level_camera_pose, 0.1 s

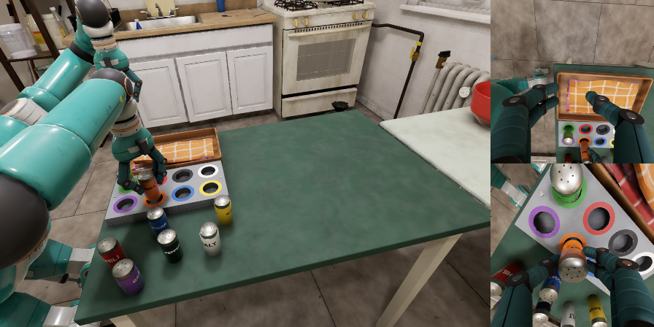R -261 396 453, -1 100 0, 56 1 83, 30, tips 0 -24 145, 12 23 146, -12 22 147. L -392 301 744, 0 100 0, 98 0 20, 40, tips 0 29 145, 12 -28 147, -12 -28 146. Base. Camera 480, -4 61 79, 100 6 0
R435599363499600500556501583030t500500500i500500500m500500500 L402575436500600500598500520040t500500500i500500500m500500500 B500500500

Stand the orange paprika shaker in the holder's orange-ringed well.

R435599363499600500556500583015t500513496i500490498m500489497 Lm500500501
